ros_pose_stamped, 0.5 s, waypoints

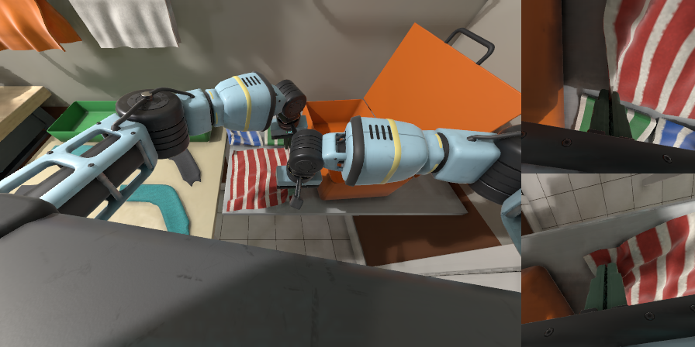R 440 -47 816, 7 0 -100, -18 98 -2, 2. L 621 -19 824, 14 -11 -98, -17 98 -14, 2. Base. Head 9 57. Camera 181 11 1302, 53 9 -84, 16 -99 0
right_pose: {position: {x: 0.4399, y: -0.0471, z: 0.8158}, orientation: {x: -0.093, y: 0.995, z: -0.005, w: 0.035}}
right_gripper: {position: 0.0019}
left_pose: {position: {x: 0.6214, y: -0.0191, z: 0.8244}, orientation: {x: -0.092, y: 0.992, z: -0.063, w: 0.067}}
left_gripper: {position: 0.0020}
base: {forward: 0.0000, left: 0.0000, turn_left: 0.000}
head: {pan: 0.160, tilt: 0.999}

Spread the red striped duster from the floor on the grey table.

right_pose: {position: {x: 0.4406, y: -0.0520, z: 0.8107}, orientation: {x: -0.094, y: 0.995, z: -0.019, w: 0.030}}
right_gripper: {position: 0.0000}
left_pose: {position: {x: 0.6223, y: -0.0244, z: 0.8186}, orientation: {x: -0.092, y: 0.991, z: -0.072, w: 0.068}}
left_gripper: {position: 0.0001}
head: {pan: 0.160, tilt: 0.998}
